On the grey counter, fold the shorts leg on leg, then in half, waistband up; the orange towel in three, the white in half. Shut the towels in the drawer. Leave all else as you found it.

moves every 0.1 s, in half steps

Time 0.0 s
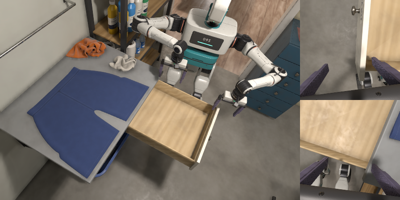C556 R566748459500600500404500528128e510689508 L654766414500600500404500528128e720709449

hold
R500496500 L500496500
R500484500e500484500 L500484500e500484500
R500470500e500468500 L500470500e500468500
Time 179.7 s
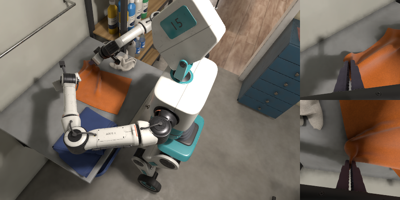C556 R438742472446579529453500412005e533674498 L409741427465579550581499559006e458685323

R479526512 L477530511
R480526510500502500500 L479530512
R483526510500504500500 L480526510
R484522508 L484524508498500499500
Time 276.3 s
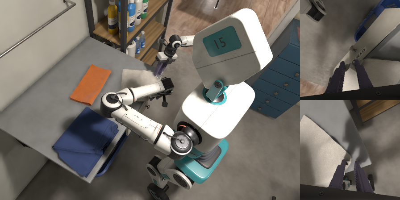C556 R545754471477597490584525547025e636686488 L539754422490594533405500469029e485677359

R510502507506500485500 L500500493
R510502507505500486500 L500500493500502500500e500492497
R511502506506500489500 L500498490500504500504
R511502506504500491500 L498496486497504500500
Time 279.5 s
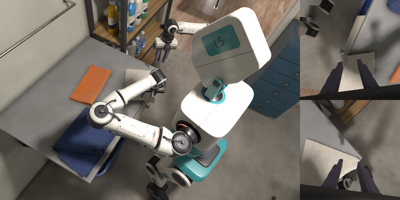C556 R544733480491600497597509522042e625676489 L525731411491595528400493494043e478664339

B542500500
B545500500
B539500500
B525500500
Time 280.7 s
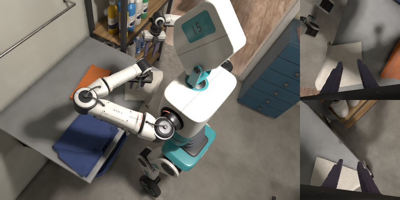C556 R529734492492600496598508518042e609676503 L510732424491596528401493492043e462664353

R472512484495520496500 L487512498499484494500
R463514480492526497500 L485514496499480494500
R458516476491530496500 L484518495498476493500
R455516474491534496503 L482520497498474493500
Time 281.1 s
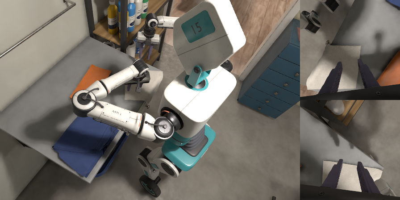C556 R520737487495600492600505497042e600677502 L507736423492596525403498475046e461666351

R451516472491536496500 L481520496499474492500
R450516473491536496500 L482520494499474492500
R450516473491534496500 L481520496498472493500
R450518473491534496500 L482520497498472493500
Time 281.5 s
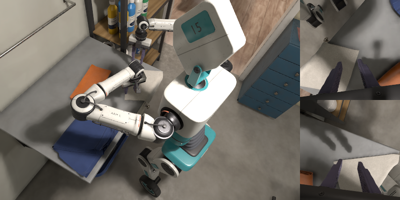C556 R509741481496599486595500470045e588679498 L502740422493597522411503455046e460670349

R451518472491536496500 L482520497498474493500
R453516473491536496500 L481520496498474493500
R455514477492532497503 L484518495498476493500
R458514479494528498500 L486516495499478494503
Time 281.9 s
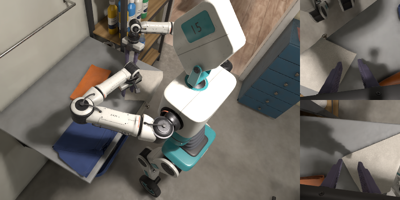C556 R499744475495598480584493446045e578681494 L499744421494598519421507439046e460673347

R469512482494522498500 L490512497501484496500
R480508487496516499500 L491508498500488497500
R489502494 L496504499
hold
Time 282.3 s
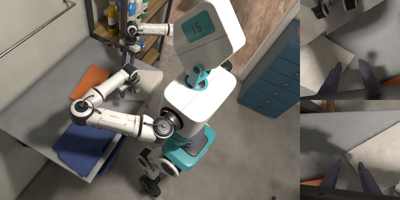C556 R495746472494597478578491439048e574682491 L497746421494598519426508433049e459674346

hold
hold
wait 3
L503500500
hold
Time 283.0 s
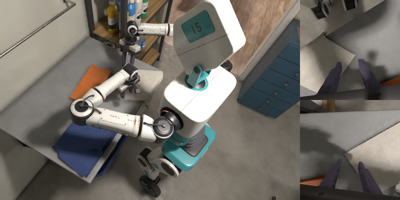C556 R495746472494597479579491439048e574682491 L498746421494598519426508433049e459674346

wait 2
R500502500 L500502500
R500506500 L500504500
R499508502 L501508498
R499510502 L501510498e498498496
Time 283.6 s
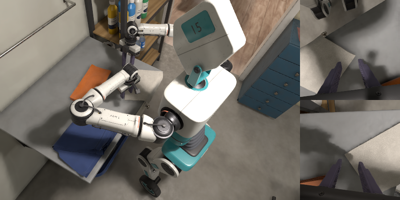C556 R495747473494597479579491439048e574683491 L498747421494598519426508433049e459674346

R502512501 L501510498
R502512501 L500510500
R502512501 L501512498500500497500
R500512500 L500512497
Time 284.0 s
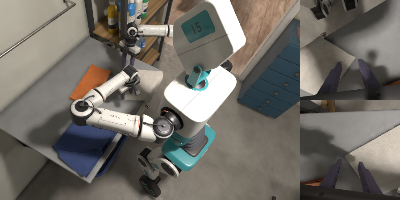C556 R495749473494597478579491439048e575684491 L498749421495598519426509433049e459675346

R500510500 L500510497
R502510501 L501510498
R502510501 L502512501
R502512501 L500512500
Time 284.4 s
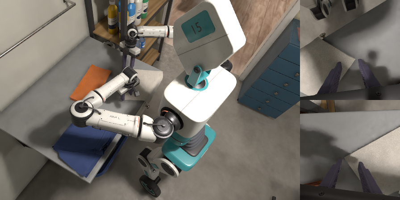C556 R496752473494597479579491439048e575685492 L498752420495598519426509433049e459676346

R502512501 L501510498
R502512501 L501510498
R500510500 L501512498
R499510502 L500510500
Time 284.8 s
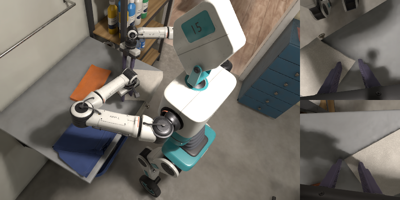C556 R496754473494597478579491439048e575686492 L498754420495598519426509433049e459678346

R499508502 L500508500
hold
R500504500
hold
hold
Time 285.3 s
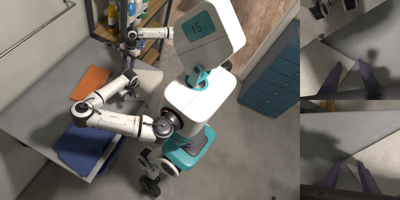C556 R496755473494598479579492439048e575687492 L498755420495598519426509433049e459678346

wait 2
L500504500
hold
R500506500498500499494 L500506500500500500494
hold
R500504500 L500504500
hold
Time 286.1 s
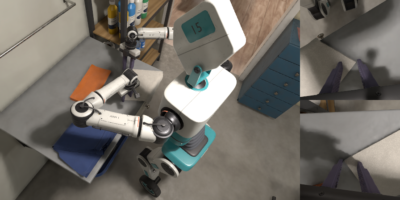C556 R496755473494597478579491439042e575687492 L498755420494598518426508433043e459678347

L502504501501500498497
hold
R500506500
L500502500
R503504500500500500494 L502502501501500498496
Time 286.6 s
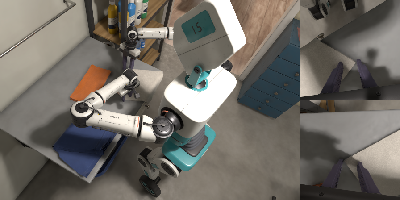C556 R496755473494597479579492439042e575687492 L498755420495598519426509433036e459678346

R504504498 L503504502
R505506496498500499490 L505504504500500500494
R505504496 L506504505
R505504496498500499492 L505502506500500497494
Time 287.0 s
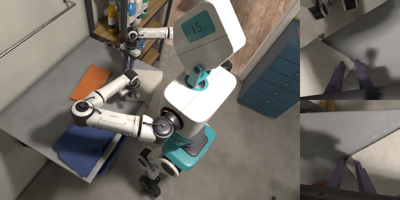C556 R496755473494597478579491439025e576687492 L499755421495598519426509433025e459678347

R506504495 L505504506
R505504496500500500495 L505504504500500500495
R505504496 L506504505
R506504499500500500495 L505504504500500500495
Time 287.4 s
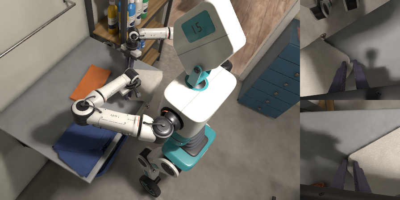C556 R498755472493597478579491439015e577687493 L500755422495598519426509433015e459678349

R505506496 L502504504
R505506496501500498495 L502504504500500500495
R505504496 L504504505
R504504498500500500497 L502504504500500500497
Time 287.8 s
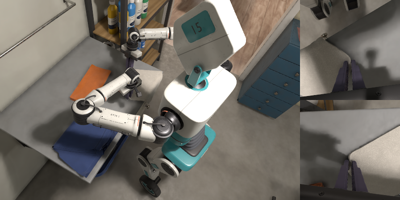C556 R498755471494597478579491439006e577687493 L501755423496598519426510434005e460679350

R505504496 L502504504
R504506498 L503506502
R506506499 L505504504
R507504498
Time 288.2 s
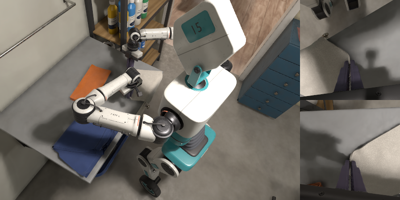C556 R499755470493597478579492439005e578687493 L502755423495598519426510433005e460679351

R504506498 L500504503499500502495
hold
hold
R502504501 L500506500
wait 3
R500506500
hold
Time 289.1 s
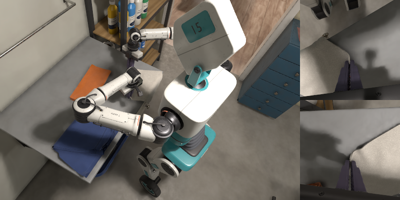C556 R499755470493597478579492439006e578687494 L502755423495598519426509433003e460679352

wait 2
R502502501 L497504500
R500500500500502503500 L497500500
R499496502502502504500 L496496502499502502500
R498492503504502505500 L495492504498502506500
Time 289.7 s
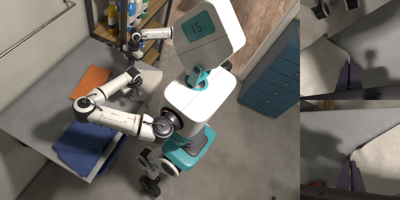C556 R499754470491598480578494438005e579687494 L501754424494598518425508434003e460678352

R496488505504504508500 L492488504498502506500
R499486504503504510500 L492488504499502504500
R498488506504502508500 L491490506499504504500
R498492506502504507500 L488490509500504507500
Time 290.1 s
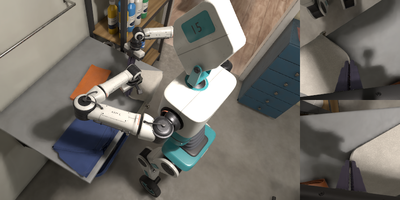C556 R499752471485597483577501436005e583686496 L499752425491598518424504436003e460676353

R498494509501508508500 L483492513501508506500
R498496513500514507500 L481494516502512507500
R497496518500516507500 L476496519504516505500
R497496520500518507500 L469496525505518506500
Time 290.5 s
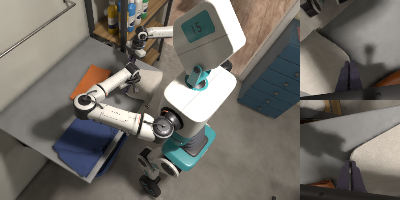C556 R498751475477596485569505428005e587686498 L494751429488597520417502444003e461675353

R498496526498518506500 L464498528505516506500
R498496526498518506500 L465498531505516506500
R498498526500518507500 L467498531504518505500
R498498523500516507500 L471498529504518505500
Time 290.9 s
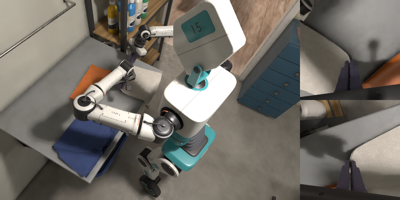C556 R498750480471595487558507419005e592686499 L487750435487596525411500455002e460676353

R499498524500516507500 L473498530502516507500
R501500523500516507500 L473498533502514507500
R499500522501516506500 L475498531502516507500
R499498522501516506500 L475500531502516507500e503494510
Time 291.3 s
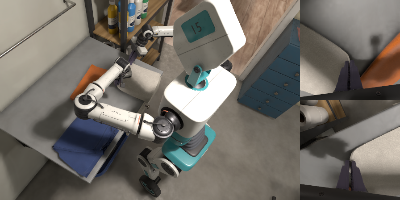C556 R498750485465593491548510413005e596687501 L481750442486595528406496466002e461676354

R497498520501516506500 L475500527502514507500
R497500518499514504500 L477498525502512507500
R493500512500510503500 L479498522502508504500
R489500514502506504500 L479498519503504502500
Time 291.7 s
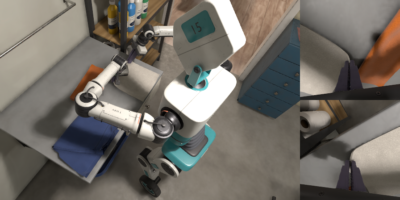C556 R496749489461592495539512409005e597687501 L476749447484594530404493473002e461676356

R488500513 L480498517503504502500
R488498513500502503500 L481498516
R484498511500504503500 L483500513503502502500
R486500509503504502500 L486500509502502504500
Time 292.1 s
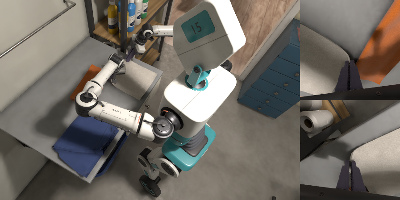C556 R493749492459591496536513408005e596687501 L472749450483593532404492475002e461676357

R488500506 L488500506500502503500
R491500506 L492498504
hold
hold
L500500500
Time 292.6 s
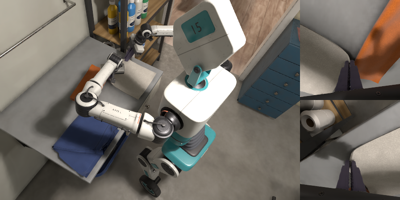C556 R492749493459591498536514408005e595687500 L470749451483593533404491475002e461676357

hold
R500498500
R500494500502498501500 L501496498500504503500
R501490498503494502500 L504490498500508503500
R505484496506490502500 L507484498499510504500
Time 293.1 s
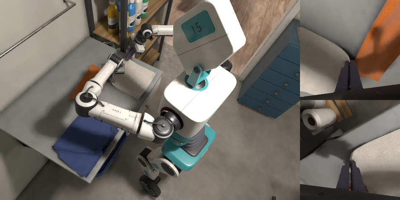C556 R492748492458591498539516409005e595687501 L471748451483593533403489479002e461676357

R506480495506488502500 L508480496497514508500
R509476494508484503500 L511476496498516509500
R513476492509482502500 L515474494498518509500
R516476492509482502500 L516476492497518510500
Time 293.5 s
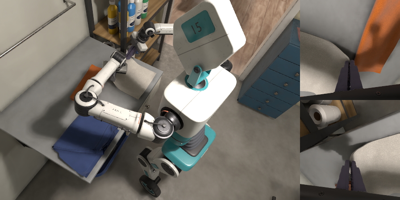C556 R495742491456590498549522416005e598685501 L474742449480592534402482491002e461673356

R517476490509482502500 L517478490497518510500
R518476489508482503500 L520476490498518509500
R521476488508482503500 L521476488497518508500
R524478488509482502500 L524478488496518509500
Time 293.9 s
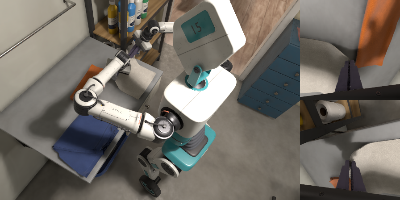C556 R499737488455589498560529425005e603683502 L478737447479591535403475505002e462669355

R525480486509482502500 L527480487497518510500
R528482486509484502500 L528484486498518509500
R529486484509484502500 L526486485498518509500
R529490484508482503500 L529488484497518510500e504478498
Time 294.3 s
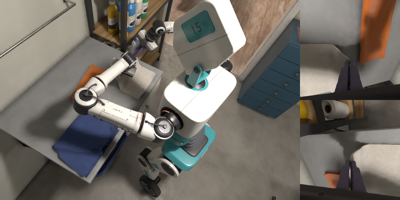C556 R505733485453588498568535436005e609681503 L484733444477590537407468519002e462666354

R531492485508482503500e532494501 L532490484497518510500
R532492484509482502500e532492501 L532494484496518509500
R530494483509482502500e530492500 L530496483497518508500
R530498483509482502500e530500500 L529498484498518509500
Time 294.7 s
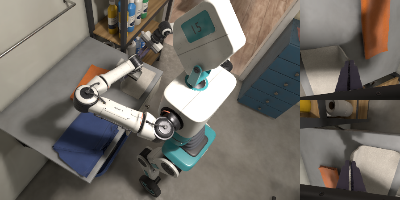C556 R512732482451587498575541449005e616680504 L491732440476589539413462532002e463663354

R529502484509482502500e533500499 L529500484498518509500
R528506486509482502500e528500499 L528504486496518509500
R525510486509482502500 L527510487497518510500
R525514486508482503500 L525514486497520510500
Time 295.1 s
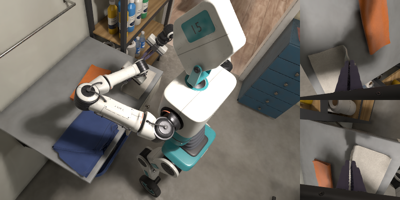C556 R518733478450587497581546463005e623680503 L497733437474588541422456544002e464661356

R525516486508482503500 L525516486498518509500
R525516486509482502500 L525516486498518509500
R524518488509482502500 L525518486496518509500
R523520489509482502500 L522520487496518509500
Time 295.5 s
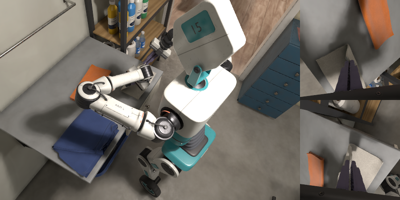C556 R524737476448586496584550477005e629682502 L503737434474587543432452555002e464662358

R524522488509482502500 L521522488498518509500
R522522487509482502500 L521524488498518509500
R520522487509482504500 L521522488497518510500
R519524491509482504500 L520522490497518510500
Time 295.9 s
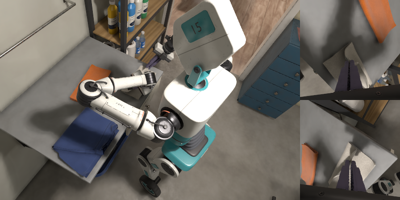C556 R529742473447585495585553493005e635684501 L508742432474585545444448565002e465663361

R519524491509482502500 L520524490498518509500
R517524490509484502500 L517526490498518509500
R517526490509484502500 L517524490498518509500
R516522492508484503500 L516522492497518508500
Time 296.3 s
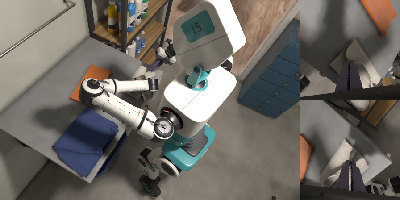C556 R532748471446584493584554508005e639686500 L512748430474584548457446572002e466666365

R513520492506486502500 L514520495497516508500
R509516494506488502500 L511518496498512506500
R507512498504492501500 L505512496499508504500
R503506500503496500500 L502506497
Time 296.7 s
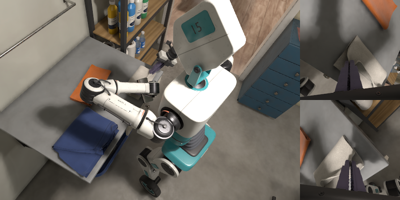C556 R534751470446584493582555516005e642687499 L513751429475584549465445576002e466667367

R500502500
hold
hold
hold
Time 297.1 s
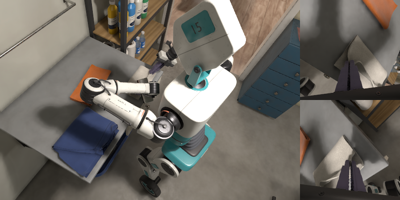C556 R534751470446584493582554517005e642687499 L514751429475584549465445576002e466668368

R503500500500500497500 L501500498496498499500
R503502500500502493506 L502502497492498497510
R506502499500504490500 L504502495492496494506
R508502499501504486500 L506504492489494492509e505490504
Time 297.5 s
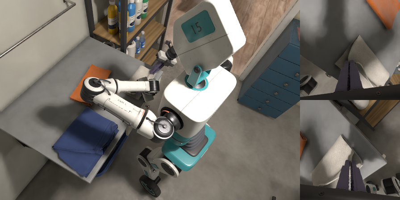C556 R536751470451587494586549515011e640686500 L514752428476587543461451578007e467667368

R512504501502504484500 L509504492484492491500
R512504501501506481505 L509502492484492491509
R510504500501506481500 L507502490484492491500
R511504498501504481503 L507504490484494488512
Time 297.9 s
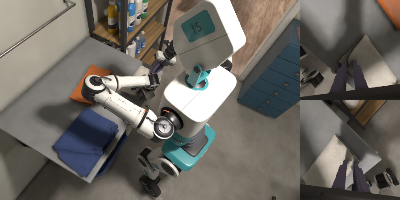C556 R538752470463593497592537512019e633685502 L516752426481593531453463581019e468665369

R512504501500502483500 L506504492486496489500
R510504500502500484503 L504504491486498492504
R510504500502500484500 L504504491488500493500
R510502500501500486503 L506504492488500493503
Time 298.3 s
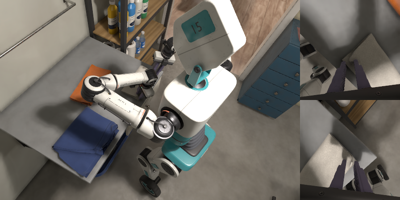C556 R540753470475597498596525512025e626684503 L517753424487597521450475583026e467666369

R512502501501500486500 L504502491488500493500
R510502503501500486500 L506502489488500493500
R509502502501500488500 L504502491489500494500
R507502500502500491500 L505502494494500495500
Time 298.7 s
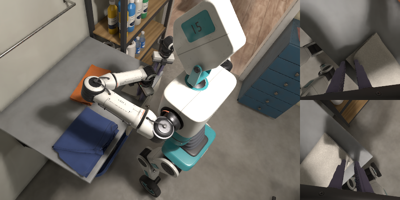C556 R543753471484599499598516512025e621684503 L518753422492599513449485585026e467666369

R507502500500500493500 L505502494495500496500
R507502500500500493500 L505502494495500496500
R509502502500500493500 L506502492492500497500
R509500502500500493500 L506500492492500497500
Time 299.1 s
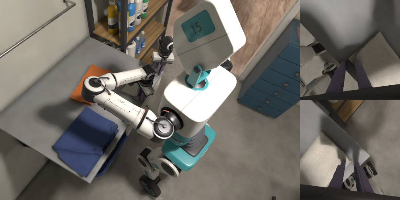C556 R544754471490599499599510512025e619683503 L520754420494600508449490585026e467667369

R509500502500500493500 L506500492494500495500
R510500500500500493500 L503498492494500495500
R510498500500500493500e489490502 L504498491492500497500
R509496502500500493500 L506496492494500498500
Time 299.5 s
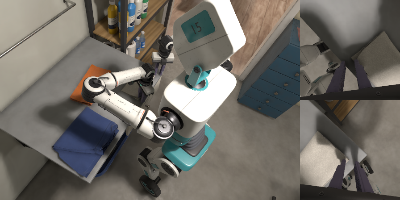C556 R546753471495600499599505512025e617682504 L521753419497600503449496586026e467668369

R509492502500500493500 L506494492495500496500
R509492502500500493503 L503492492495500496503
R506490499501500496500 L502490494497500498500
R506486499501500498506 L504486495498500499505
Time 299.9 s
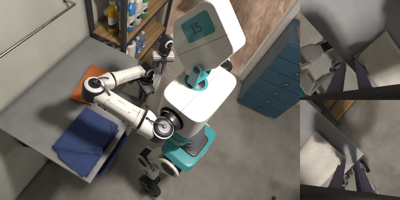C556 R548751471500600500599500512027e616681504 L522751417500600500449500586026e467667369

R506480499 L504482495
R504476501 L504476495500500500507e504482498
R504472501 L502470497e504476495
R503468502500500500506 L501468498500498500505
